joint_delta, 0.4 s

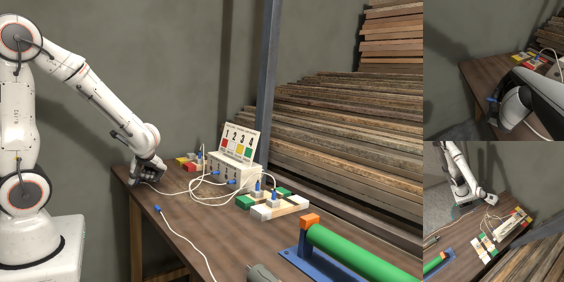R joints -19 -4 139 55 47 -87, 363 292 -2, -32 27 -91, 64 77 0, 0, tips 25 51 154, 26 81 156, 9 62 97, -14 58 86, -30 57 78. Torso joints 398. Base. Camera 266 -809 443, 33 91 -24, 94 -33 5

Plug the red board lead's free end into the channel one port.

R499489493475502539500t500507497i501494497m500502495r500501496l499502496 B500500500
